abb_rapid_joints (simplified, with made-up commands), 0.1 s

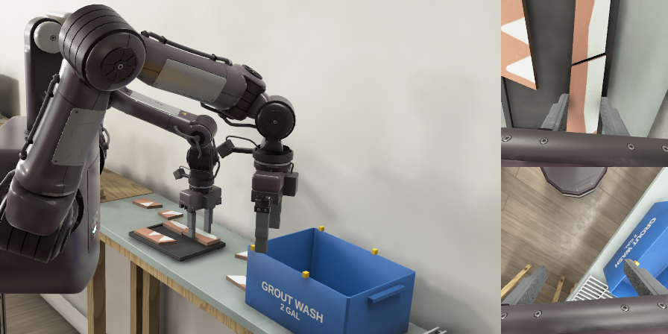R joints 161 14 -140 105 -48 58 -169, 449 -105 271, 0 0 -100, 31 95 0, 110. L joints 9 108 -25 109 -69 12 54, 350 495 36, 0 -1 -100, 79 61 0, 44. Torso joints 649. Base. Camera 290 -1174 695, 11 96 -27, 99 -10 5
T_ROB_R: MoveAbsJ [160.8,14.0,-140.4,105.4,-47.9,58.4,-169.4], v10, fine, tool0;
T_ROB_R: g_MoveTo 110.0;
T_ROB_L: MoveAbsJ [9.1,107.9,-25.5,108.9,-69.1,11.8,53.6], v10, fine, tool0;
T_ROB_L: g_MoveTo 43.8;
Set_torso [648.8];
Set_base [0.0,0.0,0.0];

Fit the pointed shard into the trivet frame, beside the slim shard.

T_ROB_L: MoveAbsJ [8.6,107.3,-25.6,108.7,-68.8,11.2,53.5], v50, fine, tool0;
T_ROB_L: g_MoveTo 34.1;
Set_base [-0.1,0.1,0.0];
